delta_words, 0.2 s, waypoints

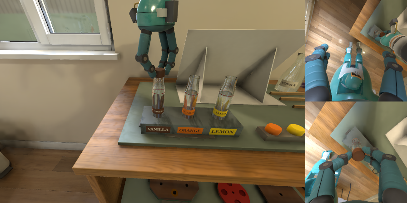R 11 91 302, 3 100 4, 69 -5 72, 22, tips 0 -16 144, 12 22 146, -12 23 145. L -131 -148 215, 0 100 1, 89 0 45, 126, tips 0 75 145, 12 -74 147, -12 -74 147. Base. Head -27 31. Camera 280, 0 52 86, 100 0 0

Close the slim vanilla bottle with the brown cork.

R down 1 tipaway 0 close 15t500518492i500486495m500487496 L away 1 B500500500
